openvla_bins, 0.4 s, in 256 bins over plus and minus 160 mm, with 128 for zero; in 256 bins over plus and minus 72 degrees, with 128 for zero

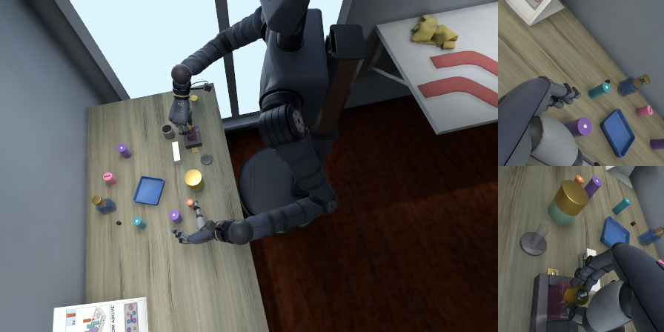R -247 -156 1209, 4 42 90, -22 89 -41, 18, tips 15 30 124, 24 62 125, 6 63 125, -9 40 58, -21 41 53. L -211 175 988, -60 -51 62, 59 -80 -8, 96, tips 15 12 123, 21 -106 124, 4 -106 125, -13 -107 122, -28 -104 102. Base. Camera 1107, -3 -43 -90

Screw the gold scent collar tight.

127 128 129 130 157 190 9 128 127 128 128 128 128 128 129 129 127 129 127 128 128 127 128 128 128 128 128 128 255 128 128 128 128 128 128 128 128 128 128 128 128 128 128 128 128 128 128
